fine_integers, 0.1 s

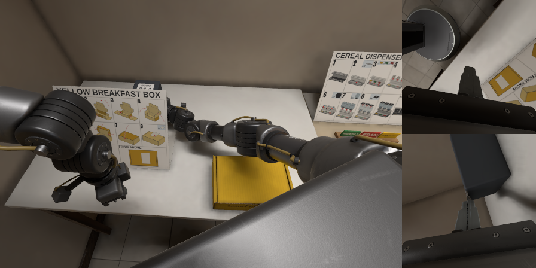R 770 -61 79, 88 47 -5, -8 4 -100, 0. L 364 97 162, 0 0 -100, 100 2 0, 0. Base. Camera 117 -29 677, 53 -23 -81, -40 -92 0
76998,-6098,7893,-14062,9109,-7669,0,36402,9748,16206,22036,22371,26,0,0,0,0

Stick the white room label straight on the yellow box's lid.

77158,-6161,9929,-14057,9106,-7684,0,36392,9749,16212,22037,22371,29,0,-1,0,1
